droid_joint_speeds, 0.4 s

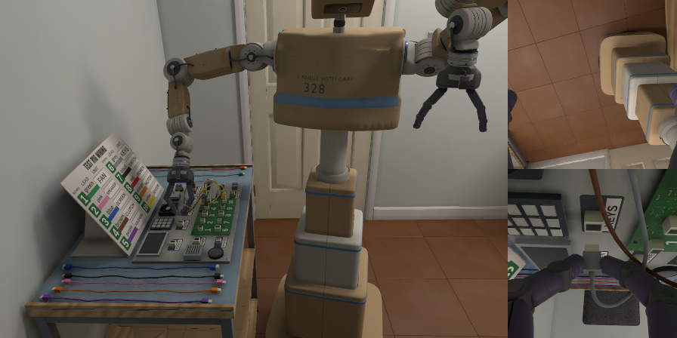R joints 9 83 -63 102 3 -10 -13, 355 -479 68, 63 14 -76, -21 98 0, 10, tips 0 -14 146, 0 13 146. L joints 143 35 -122 104 -84 40 -122, 360 303 416, 0 0 -100, 0 -100 0, 126, tips 0 75 146, 0 -74 147. Torso joints 660. Base. Camera 1364 98 772, -86 -26 -45, -27 96 -5

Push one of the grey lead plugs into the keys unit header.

[0.00, -0.07, 0.00, -0.12, -0.02, 0.11, 0.02, 1.00, 0.000, 0.000, 0.000, 0.000, 0.000, 0.000, 0.00, 0.00, 0.00, 0.00, 0.00, 0.00, 0.00, 0.00, 0.000, 0.000, 0.000, 0.000, 0.000, 0.000, 0.000, 0.000, 0.000, 0.000]
